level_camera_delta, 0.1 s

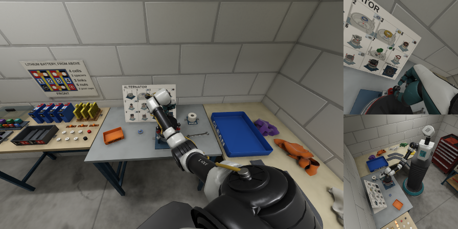R -32 550 643, 0 100 -1, 28 1 96, 7, tips 15 31 124, 16 62 126, 7 43 70, -10 40 61, -22 39 56. Base. Head -37 41. Camera 733, 0 66 75, 100 0 0

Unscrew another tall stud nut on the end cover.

R499499500501550499493t500505500i500494500m499500504r500501505l501500503 B500500500
